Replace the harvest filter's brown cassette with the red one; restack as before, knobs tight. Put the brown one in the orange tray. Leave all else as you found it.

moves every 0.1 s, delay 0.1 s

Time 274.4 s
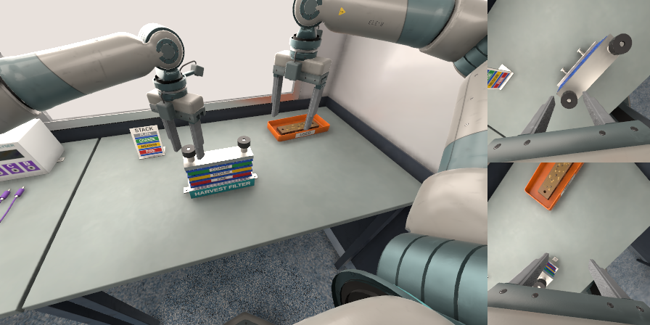C544 R535576379500600499575500434100e612519344 L461591359500600500591500458070e397534303 E474543

L500486498
L498473497500499500509
L487462495500492500500
L472457491500482500515e484475484
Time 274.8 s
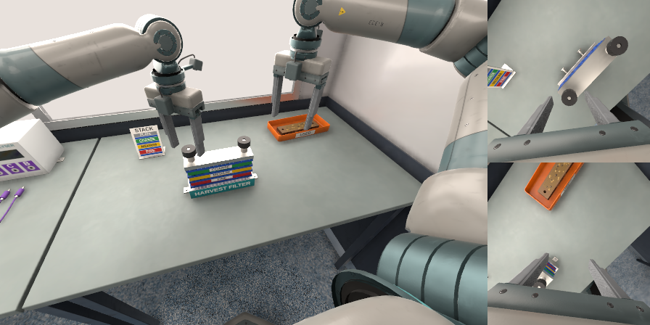C544 R535576379500600499575500434100e612519344 L460584358500600500592500460079e397530302 E474543

L452460486500471500500e469476475
L440468482500463500506e460479468
L443477483500465500500
L455484486500472500500
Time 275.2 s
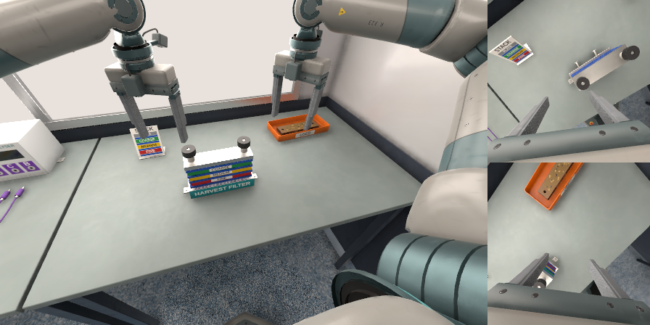C544 R535576379500600500575500434100e612519345 L446574355500600500599500489100e389524296 E474543

L474491491500484500500
L488495495
hold
hold
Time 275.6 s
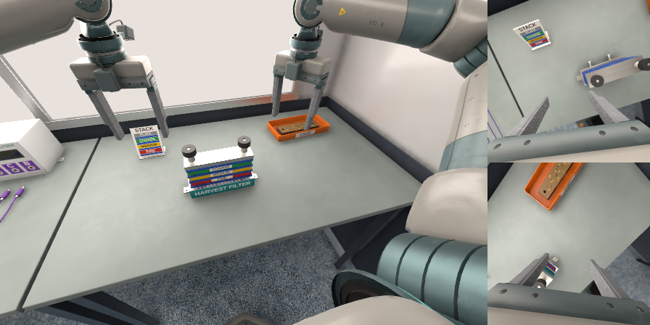C544 R536576379500600499575500434100e613520345 L437571352500600500600500509100e382522289 E474543

hold
hold
hold
hold
hold
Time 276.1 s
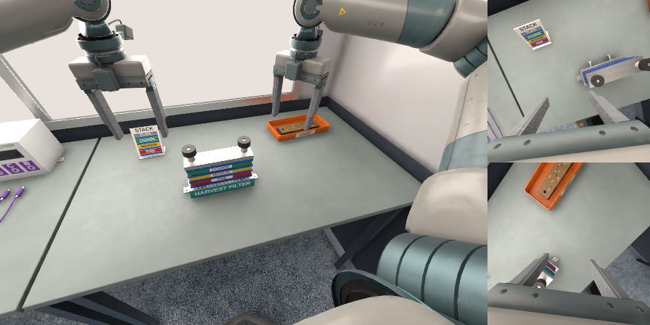C544 R536576379500600500575500434100e613519345 L437571352500600500600500509100e382522289 E474543

hold
hold
hold
hold
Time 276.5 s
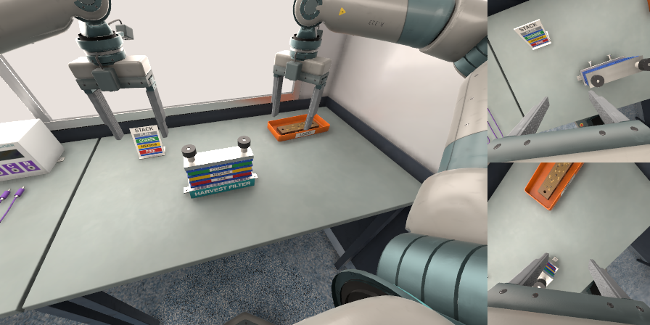C544 R535576379500600500575500434100e613519345 L437571352500600500600500508100e382522289 E474543

hold
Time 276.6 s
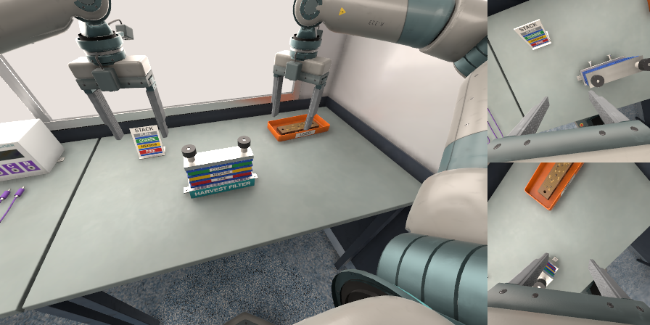C544 R535576379500600500575500434100e613519345 L437571352500600500600500508100e382522289 E474543

hold
hold
L499499499500499500500
hold
hold
L500499498500500500500
done
